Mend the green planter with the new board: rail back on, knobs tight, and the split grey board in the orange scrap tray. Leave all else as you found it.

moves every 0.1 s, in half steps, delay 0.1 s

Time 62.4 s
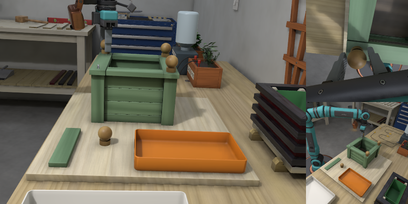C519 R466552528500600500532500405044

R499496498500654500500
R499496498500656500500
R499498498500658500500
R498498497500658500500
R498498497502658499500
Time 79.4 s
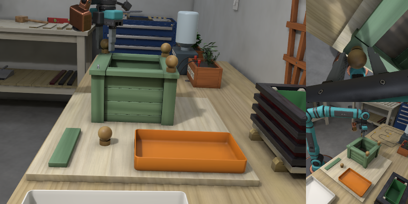C519 R466552528500600500581500441044

R499496498500384500464
R499496498500368500500
R499496498500364500500
R499496498500362500500
R499496498500362500500
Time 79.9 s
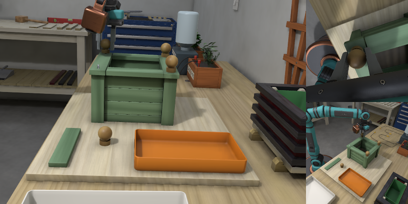C519 R466552528500600500600500504033

R499496498500362500500
R499494498500360500500
R499494498500360500500
R498494497500360500500
R498494497500362500500
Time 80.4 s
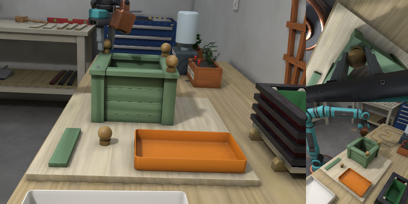C519 R466552528500600500557500582033

R498494497500362500500
R498494497500362500500
R499496498500360500500
R498496497500368500500
R498496497501402502500
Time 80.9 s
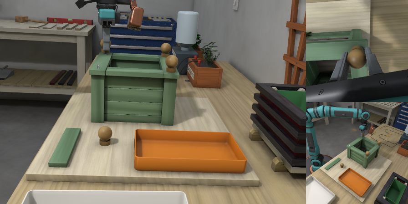C519 R466551528500600500461500592033

R498496497501442502500
hold
hold
hold
hold
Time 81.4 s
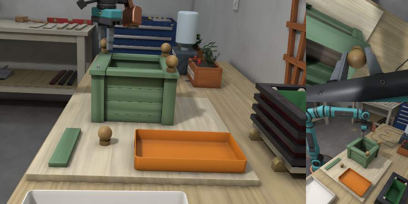C519 R466551528499600500432500574033

R498480497
R498464491500502500500
R501458472500512500500
R505464446500522500500
R510476410500538500500
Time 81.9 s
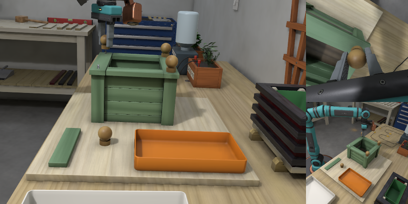C519 R466548527499600500433500574033

R514486379499552498500
R518494357499560498500
R520500347499566498500
R521502342499566498500
R521504342499568498500
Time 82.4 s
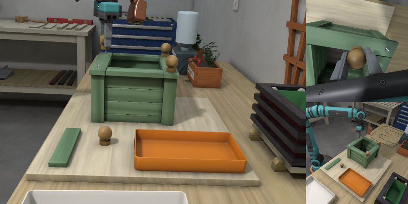C519 R470545502499600501464499593033

R520502340499568498500
R520504340497568500500
R520502340497568500500
R521504342497568500500
R520504343497568500500
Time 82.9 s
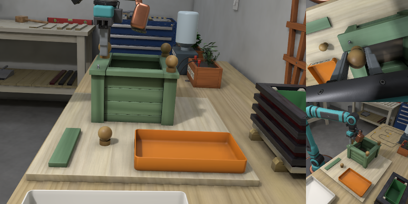C519 R473546475500600501504499600033

R518502341497568500500
R518502341497568500500
R521506342497568500500
R521518344497566500500
R520534353497562500500
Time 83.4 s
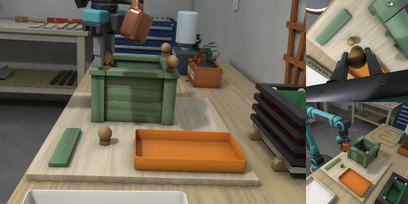C519 R477547443500600501551499586033

R515566376497552500500
R511596404497540500500
R506624438497526500500
R502640466
R499648486500506500500
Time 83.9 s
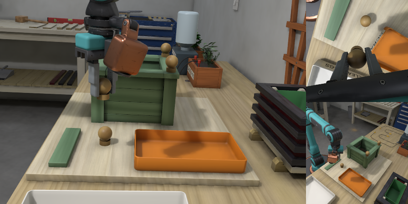C519 R480563422500600500574500567033

R499646496
R497626500
R497602500
R496574501
R497550500
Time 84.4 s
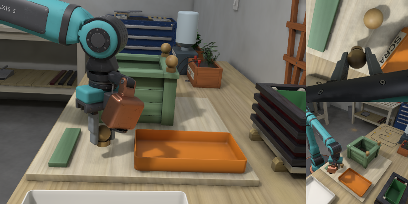C519 R480588421499600500575500566033

R498528501
R498514501
hold
hold
hold
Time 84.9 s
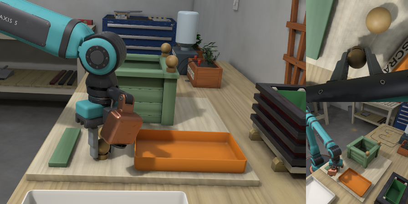C519 R480593421500600500575500566033

R498500501500500500525
hold
hold
hold
R497486500500502500500
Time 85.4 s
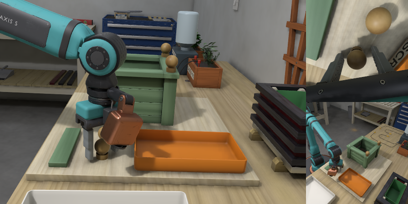C519 R480593421500600500575500566058

R497468500500506500500
R497436500500510500500
R497400500500516500500
R500372500500520500500
R500354500500524500500
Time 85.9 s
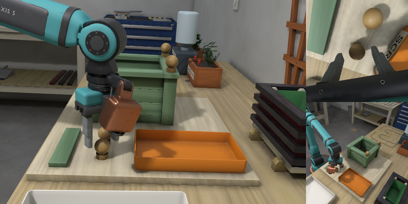C519 R480583421500600500579500562058

R500348503500526500500
R496346508500528500500
R492350523500528500500
R488360547500530500500
R483382578500530500500
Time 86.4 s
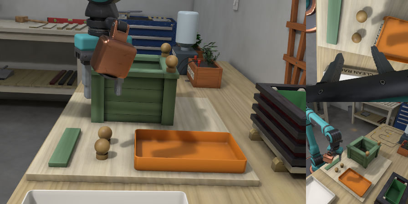C519 R480552424500600500589500545058

R476410608500530500500
R473440630500528500500
R470464643500528500500
R470480650501526502500
R470488653501524502500
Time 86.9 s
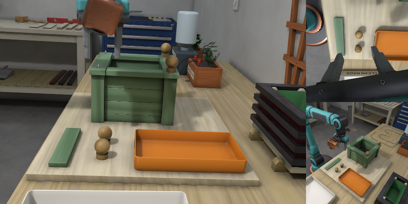C519 R476540444500600499596500529058

R468490654501524502500
R468492654503524500500
R468492651503524500500
R470494643503522500500
R474494622503518500500
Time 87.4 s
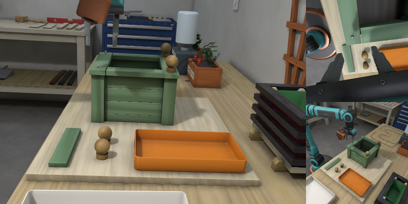C519 R471538476500600499599500511058

R480496593503514500500
R486496561
R491498534
R495500516500502500500
R496500505
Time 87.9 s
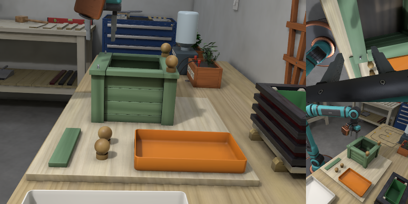C519 R468538488500600500600500505058

hold
hold
R499512498
R499528498
R497556500
R497578500
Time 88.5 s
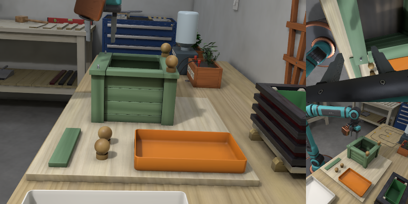C519 R468540488500600500600500505058

R497586500
R497580500
R497562500
R497546500
hold
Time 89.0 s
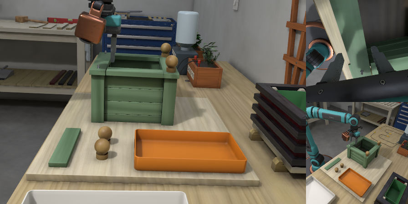C519 R468554489500600500600500505058

R499512498
hold
hold
hold
R497498500500500500460
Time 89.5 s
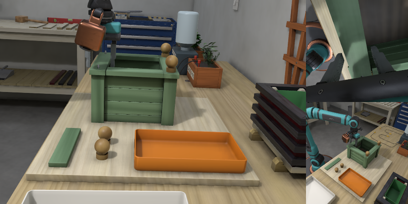C519 R468558489500600500600500505058

R497498500500500500460
R497498500500500500460
R497498500500500500490
R497498500500500500490
R499498498500500500490
hold
hold
hold
R497498500
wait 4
R498498501
hold
hold
R497482500
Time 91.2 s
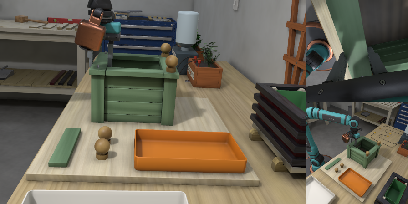C519 R468558489500600500600500505043

R499464498
R503444500
R513434500
R537446502
R565464504
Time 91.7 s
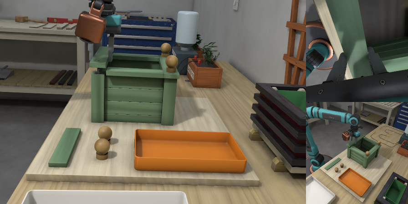C519 R469552489500600499600500505043

R598484504
R622496506
R635500506
R636504508
R622506506
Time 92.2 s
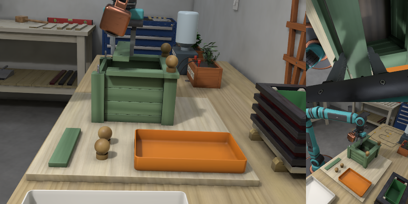C519 R489548490499600500600501505043

R601510504
R570518503
R543524500
R520528500
R507528500
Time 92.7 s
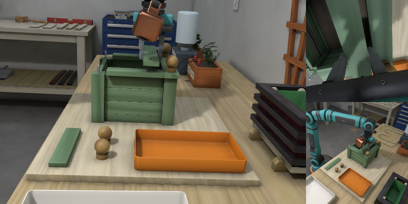C519 R505551490499600500600501505043

R502520499
R499510498
hold
hold
hold
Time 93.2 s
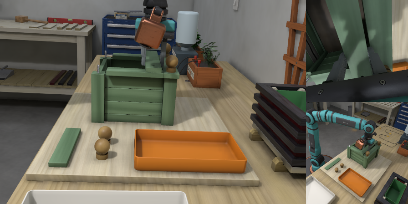C519 R506555490500600500600500505043

R497500500500500500513
hold
hold
hold
R499486498
R499468498
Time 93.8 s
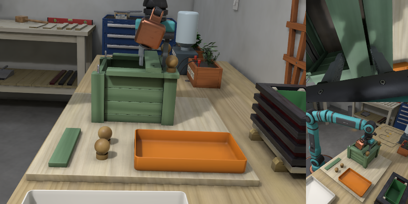C519 R506555491500600500600500505056

R493446498
R482432499
R456436498
R422456499
R389478498
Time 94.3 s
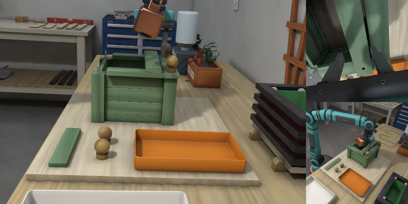C519 R504546491500600500600500505056

R363496500
R353504500
R356508501
R374508499
R403506498
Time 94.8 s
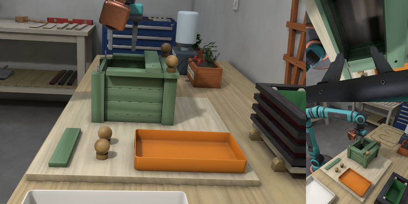C519 R481545491500600500600500505056

R436504498
R466500498501500502500
R484498499
hold
hold
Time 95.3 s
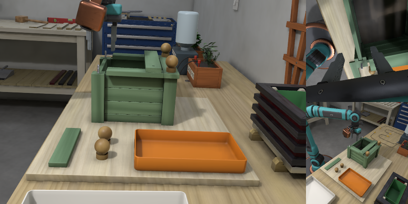C519 R468546491500600500600500505056

hold
R497510500500500500474
R497526500
R497554500
R499574498
R499580498
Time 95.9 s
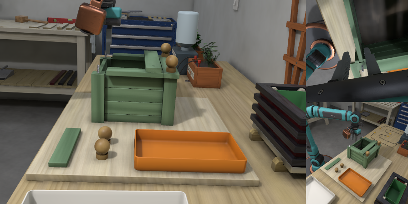C519 R468549491500600500600500505030

R499576498
R497560500
R497542500
R497524500
hold
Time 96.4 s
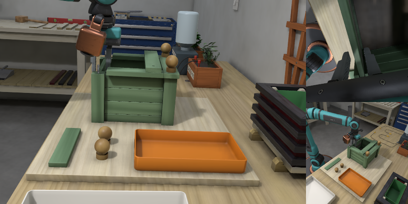C519 R468563491499600500600501505030

hold
hold
hold
R499498498502500499470
hold
hold
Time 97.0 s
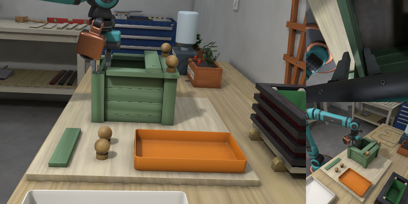C519 R468564491500600500600500505026

hold
hold
hold
R497478500
R497456500
R497426500
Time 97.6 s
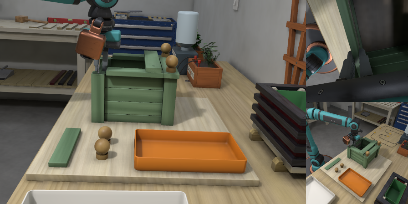C519 R468563491500600501600500505011

R492410499
R476418498
R452442496
R418476494
R394508492
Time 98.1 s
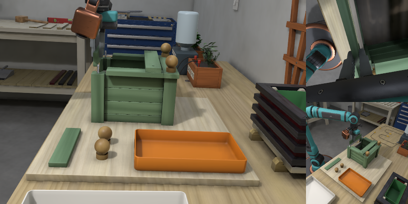C519 R462550491500600500600500505011

R394542492
R410572493
R442604496
R469628498
R484642499
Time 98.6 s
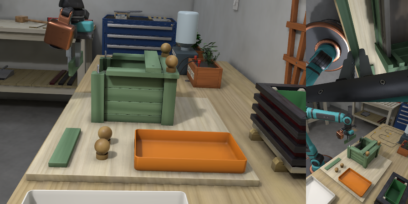C519 R448561490500600501600500505011

R493642500
R494624499
R496600498
R497572500
R499550498
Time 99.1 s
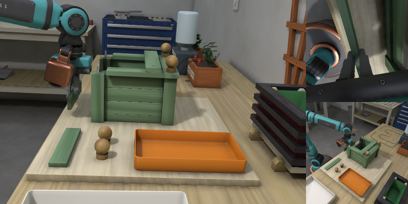C519 R446586491500600501600500505011

R499528498
hold
hold
hold
R498500501500500500540
R498500501500500500540
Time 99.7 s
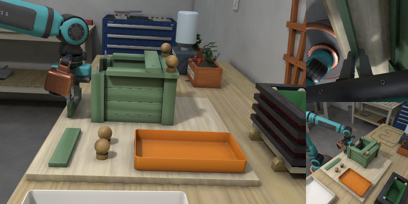C519 R447591490500600500600500505011

R498500501500500500537
hold
R497494500
R499478498
R499454498
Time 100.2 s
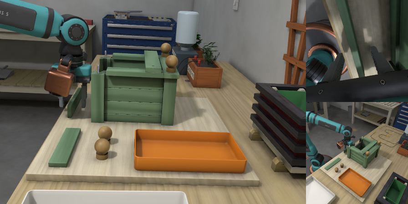C519 R447591491500600500600500505056

R499416498
R499384498
R502362499
R510356500
R533370500
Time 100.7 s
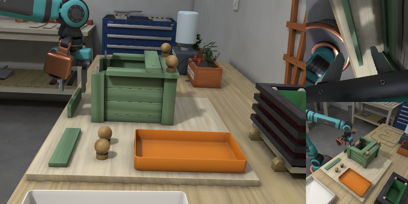C519 R447576490500600500600500505056

R560392503
R588426504
R605454506
R596476505
R575488504
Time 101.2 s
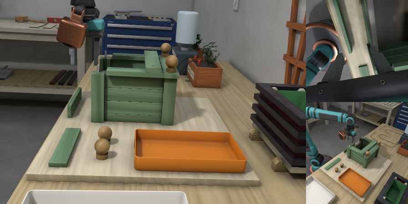C519 R458556491500600500600500505056

R543494500
hold
hold
hold
hold
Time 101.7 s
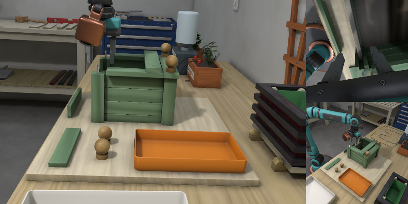C519 R468555491500600500600500505056

R500510500500500500474
R499524498
R499550498
R499568498
R497576500
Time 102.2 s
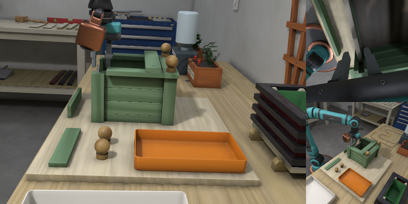C519 R468560491500600500600500505030

R497570500
R497554500
R497540500
hold
hold
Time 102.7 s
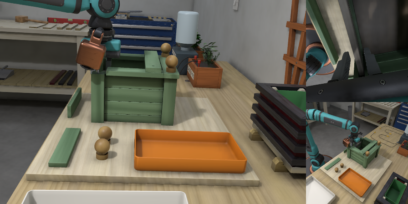C519 R468572491500600500600500505030

hold
R499500498
hold
hold
R499498498499500498470
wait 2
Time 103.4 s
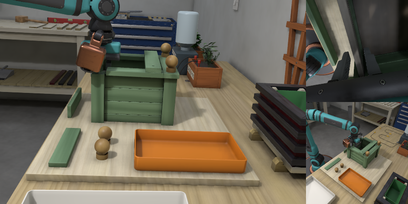C519 R468573491500600500600500505024

hold
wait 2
R497478500
R497454500
R497416500
R497386500
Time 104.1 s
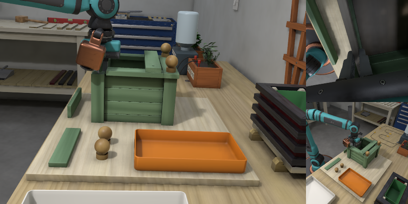C519 R468571491500600500600500505011

R499364498
R499362496
R501382484500504500500
R504410465500508500500
R508444431500514500500
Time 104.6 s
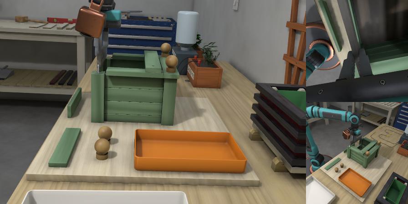C519 R468546490500600500600500504011

R516470398500520500500
R521488372500524500500
R522496356500528500500
R524498349500528500500
R525500346500530500500
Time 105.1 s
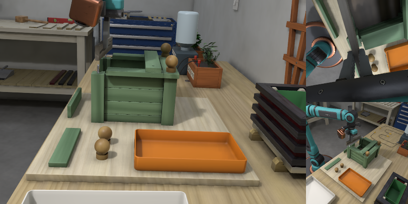C519 R472541470500600501600500490011

R526502345499530498500
R532504346497534500500
R545510354497540500500
R562518363497548500500
R588530384497558500500
